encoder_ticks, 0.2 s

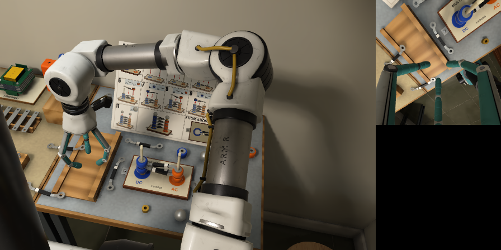R joints 125 5 -112 97 -63 70 59, 412 133 126, 0 0 -100, -92 -40 0, 43, tips 0 -28 199, 25 14 199, -24 14 199. Torso joints 268. Base. Camera -75 -163 870, 67 5 -74, 17 -98 9
3468,2105,777,3157,1334,2842,2716,43,0,-28,199,25,14,199,-24,14,199,268,0,0,2048

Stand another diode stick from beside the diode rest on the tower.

3456,1982,748,3117,1346,2769,2972,43,0,-28,199,24,14,199,-24,14,199,269,0,0,2048
